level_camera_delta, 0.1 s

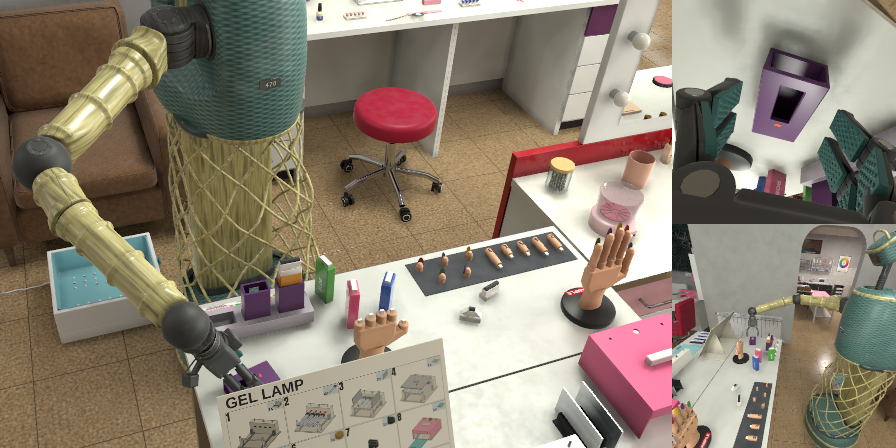R -138 1192 969, 38 89 25, -55 0 84, 84. Camera 1258, 3 63 78, 100 -5 0

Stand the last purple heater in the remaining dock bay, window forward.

R509526506500500501500
